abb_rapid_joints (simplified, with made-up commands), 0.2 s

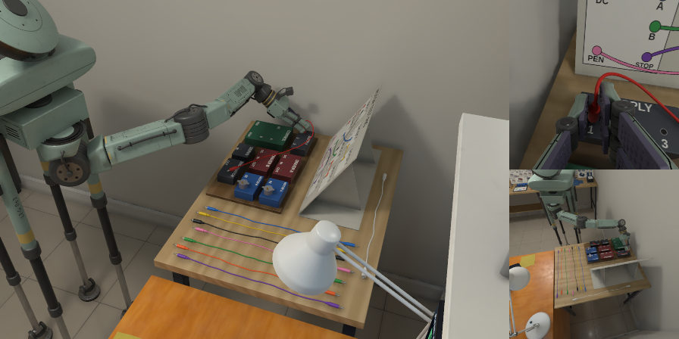R joints -49 97 -103 52 -129 77 86, 598 722 80, 74 29 -60, 37 -93 2, 11. Torso joints 580. Base. Camera 1273 -654 1059, -43 66 -61, 84 54 0
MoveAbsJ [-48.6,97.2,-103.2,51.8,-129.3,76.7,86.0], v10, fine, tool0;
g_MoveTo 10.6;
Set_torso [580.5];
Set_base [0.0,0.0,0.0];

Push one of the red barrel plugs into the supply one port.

MoveAbsJ [-48.9,96.5,-103.3,51.1,-129.0,76.4,85.8], v50, fine, tool0;
g_MoveTo 0.5;
